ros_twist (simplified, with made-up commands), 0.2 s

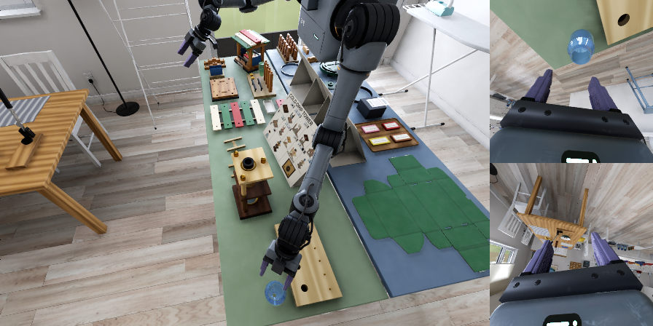R 567 -270 467, 71 -3 -71, -25 92 -29, 74. L 362 662 192, 27 32 -91, -76 65 0, 70. Base. Camera 457 810 974, -9 -62 -78, -98 18 -3

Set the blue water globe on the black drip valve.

right_twist: {linear: {x: 0.000, y: 0.000, z: 0.000}, angular: {x: 0.00, y: 0.00, z: 0.00}}
right_gripper: {position: 0.074}
left_twist: {linear: {x: -0.009, y: 0.089, z: -0.169}, angular: {x: 0.00, y: 0.00, z: 0.00}}
left_gripper: {position: 0.070}
cmd_vel: {linear: {x: 0.000, y: 0.000}, angular: {z: 0.00}}
